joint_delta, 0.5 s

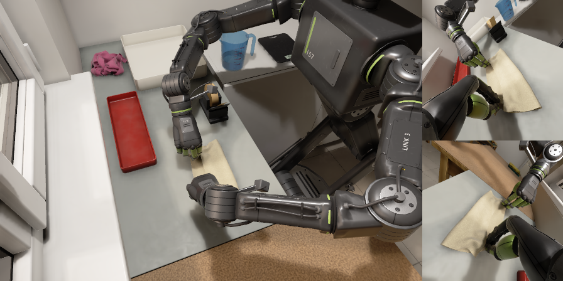R joints 71 22 -81 80 94 -56 -37, 494 22 26, 0 1 -100, 5 100 1, 0, tips 15 37 125, 23 49 125, 8 49 126, -10 43 56, -22 42 51. L joints 79 48 -91 80 120 -61 -69, 506 197 36, 0 -2 -100, -2 100 -2, 0, tips 15 -38 125, 24 -49 125, 6 -50 125, -10 -42 56, -22 -42 51. Torso joints 435. Base. Camera 638 548 743, -23 -60 -77, -94 35 1

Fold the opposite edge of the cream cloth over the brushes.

R508507503519498494517500t501521492i498493497m497489494r500500500l500500500 L500500500500500500500501t502480493i497509496m499508496r500500500l501501500 B500500500
